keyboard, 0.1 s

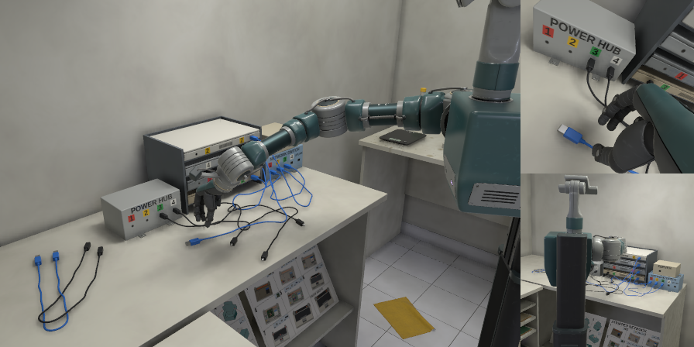R -166 572 1046, -15 98 -10, -55 0 84, 25, tips 15 27 125, 23 66 125, 6 67 125, -10 41 66, -21 39 59. Base. Camera 639, 0 38 92, 100 1 0

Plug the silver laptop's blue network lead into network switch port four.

> a7 f9 s5 e1 x1
